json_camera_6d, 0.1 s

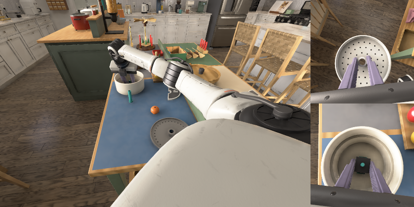R -154 -123 783, 3 44 90, 100 5 -6, 39. L -429 179 175, -24 49 84, 81 -38 46, 24. Base. Head -54 40. Camera 444, 0 -77 -64
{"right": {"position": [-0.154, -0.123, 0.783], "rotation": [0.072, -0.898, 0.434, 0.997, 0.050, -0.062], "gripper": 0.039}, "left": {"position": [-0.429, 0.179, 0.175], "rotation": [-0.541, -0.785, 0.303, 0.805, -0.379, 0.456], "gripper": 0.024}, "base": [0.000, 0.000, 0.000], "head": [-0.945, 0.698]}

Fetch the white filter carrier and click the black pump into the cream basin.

{"right": {"position": [-0.154, -0.126, 0.781], "rotation": [0.068, -0.899, 0.433, 0.997, 0.044, -0.066], "gripper": 0.054}, "left": {"position": [-0.429, 0.179, 0.174], "rotation": [-0.541, -0.785, 0.303, 0.806, -0.379, 0.455], "gripper": 0.000}, "base": [0.000, 0.000, 0.000], "head": [-0.944, 0.698]}
